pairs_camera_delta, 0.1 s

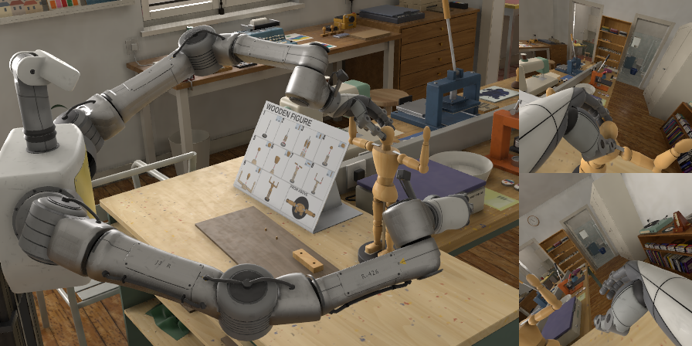R 382 65 1436, 2 -1 100, 100 -5 -2, 39, tips 14 23 134, 26 78 136, 7 78 135, -11 43 71. L 302 -100 1633, 70 72 -5, -43 36 -83, 29, tips 15 -28 134, 26 -73 135, 8 -74 135, -11 -47 60. Base. Camera 939, -5 -91 -40

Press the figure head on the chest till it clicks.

R: position x=+1 y=+0 z=+0 thumb thumb_x=+0 thumb_y=+0 thumb_z=+0 index index_x=+0 index_y=+1 index_z=-1 ring ring_x=+0 ring_y=+0 ring_z=+0 | L: position x=+1 y=+1 z=+1 rotation rx=+0.0 ry=-0.2 rz=+0.3 grip=-15 thumb thumb_x=+2 thumb_y=-30 thumb_z=-10 index index_x=-3 index_y=+16 index_z=-5 middle middle_x=-1 middle_y=+16 middle_z=-6 ring ring_x=+0 ring_y=+0 ring_z=+0 | base forward=+0 left=+0 turn_left=+0.0
